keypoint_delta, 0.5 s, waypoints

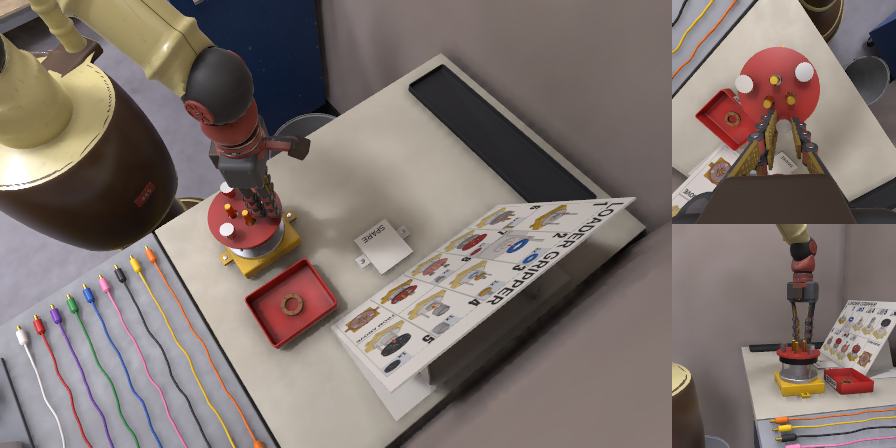R -154 634 334, 0 100 0, 4 0 100, 22. Base. Camera 784, -5 91 41, 100 5 0

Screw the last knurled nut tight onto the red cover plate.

R499500500499501486505501516 B500501500
